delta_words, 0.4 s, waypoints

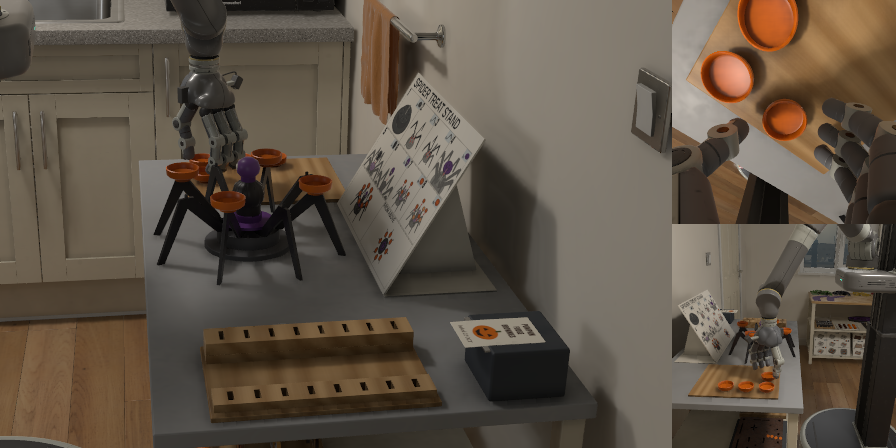R -244 718 2158, 0 100 -1, 74 -1 -67, 78, tips 0 -52 176, 30 49 178, 0 49 178, -30 49 178. Base. Camera 781, 1 37 93, 100 -3 0

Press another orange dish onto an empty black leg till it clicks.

R down 5 near 1 tipaway 0 close 6t500504500i500496500m500496500r500496500 B500500500
